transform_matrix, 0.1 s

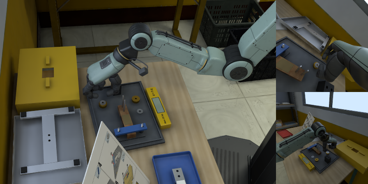R 655 173 63, 1 0 -100, 89 46 1, 13, tips 23 34 129, 24 79 130, 8 53 88, -13 49 78. Base. Camera 444 925 951, 8 -67 -74, -98 -20 8
matrix: -0.461 0.887 0.007 0.655 0.887 0.461 0.002 0.173 -0.002 0.007 -1.000 0.063; gripper: 0.013; thumb: 0.023 0.034 0.129; index: 0.024 0.079 0.130; middle: 0.008 0.053 0.088; ring: -0.013 0.049 0.078
base: 0.000 0.000 0.000

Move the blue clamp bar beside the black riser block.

matrix: -0.462 0.887 0.003 0.655 0.887 0.462 0.001 0.173 0.000 0.003 -1.000 0.085; middle: 0.008 0.053 0.089; ring: -0.013 0.049 0.079
